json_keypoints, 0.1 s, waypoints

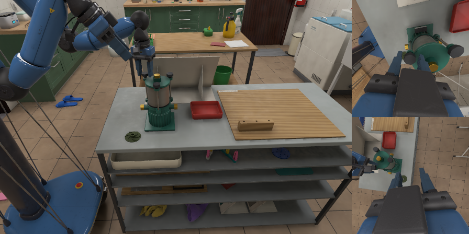R 569 -61 450, 54 17 -82, 30 -95 0, 49. L 584 191 262, 0 0 -100, 95 -32 0, 43. Base. Camera 729 -718 682, -1 80 -59, 100 0 -1
{"right": {"points": [503.6, -81.4, 548.4, 558.7, -28.6, 449.7, 579.1, -93.9, 449.9]}, "left": {"points": [584.0, 190.8, 382.5, 613.7, 180.7, 262.4, 553.7, 200.9, 262.5]}, "base": [0.0, 0.0, 0.000]}

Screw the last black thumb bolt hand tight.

{"left": {"points": [584.4, 191.2, 383.1, 595.2, 187.5, 263.1, 573.1, 194.9, 263.1]}, "base": [0.1, -0.1, 0.000]}
